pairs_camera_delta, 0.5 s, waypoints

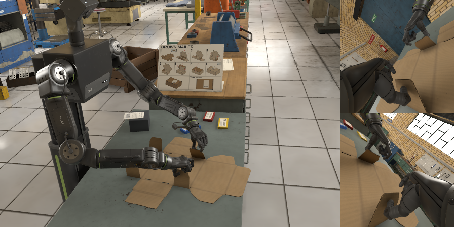R 67 251 1426, 40 76 52, 84 -53 13, 27, tips 21 13 90, 13 68 91, 5 37 63, -8 34 56, -18 33 50. L 135 178 1568, 19 98 9, -33 -2 95, 27, tips 20 -13 90, 13 -67 92, 5 -37 62, -8 -33 55, -18 -33 50. Base. Camera 900, -6 -90 -43

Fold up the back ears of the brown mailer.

R: position x=+17 y=+15 z=+53 rotation rx=+0.0 ry=+0.3 rz=-0.4 grip=+3 thumb thumb_x=-5 thumb_y=-4 thumb_z=+1 index index_x=+0 index_y=+0 index_z=+0 middle middle_x=+0 middle_y=+0 middle_z=-1 ring ring_x=+0 ring_y=+0 ring_z=+0 little little_x=+0 little_y=+0 little_z=+0 | L: position x=-16 y=+52 z=-20 rotation rx=-0.3 ry=+0.0 rz=-0.3 grip=+3 thumb thumb_x=-4 thumb_y=+4 thumb_z=+1 index index_x=+0 index_y=+0 index_z=+0 middle middle_x=+0 middle_y=+0 middle_z=+0 ring ring_x=+0 ring_y=+0 ring_z=+0 little little_x=+0 little_y=+0 little_z=-1 | base forward=+0 left=+0 turn_left=+0.0
